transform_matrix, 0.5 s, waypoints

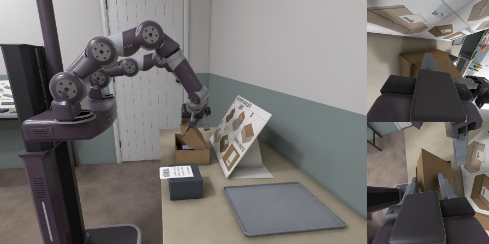R 493 19 168, -5 70 -71, 100 1 -7, 52. L 597 79 112, 13 -69 -71, -5 -72 69, 0. Base. Camera 346 -927 459, 12 95 -29, 99 -13 0
right matrix: 0.047 0.997 -0.055 0.493 0.711 0.005 0.703 0.019 0.702 -0.072 -0.709 0.168; gripper: 0.052
left matrix: 0.989 -0.055 0.134 0.597 0.054 -0.720 -0.691 0.079 0.134 0.691 -0.710 0.112; gripper: 0.000
base: 0.000 0.000 0.000

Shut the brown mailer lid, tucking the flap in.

right matrix: 0.046 0.998 -0.053 0.494 0.711 0.004 0.703 0.019 0.702 -0.070 -0.709 0.168
left matrix: 1.000 0.003 -0.006 0.596 -0.002 -0.671 -0.742 0.035 -0.006 0.742 -0.671 0.071
